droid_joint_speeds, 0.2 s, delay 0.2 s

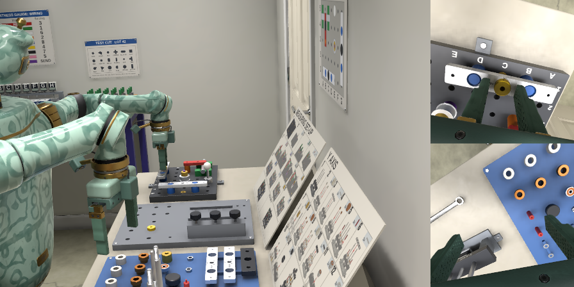R joints 124 53 -99 114 144 -114 107, 447 -238 167, -1 0 -100, 17 99 0, 110. L joints 115 101 -105 107 123 -110 49, 343 551 50, 0 0 -100, -12 99 0, 34. Torso joints 271. Base. Camera 785 -1147 599, -15 95 -27, 99 14 -6

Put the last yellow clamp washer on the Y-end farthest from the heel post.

[0.00, 0.00, 0.00, 0.00, 0.00, 0.00, 0.00, 0.00, -0.14, -0.16, 0.22, 0.46, 0.18, -0.10, 0.67, 0.69, 0.000, 0.000, 0.000, 0.00]
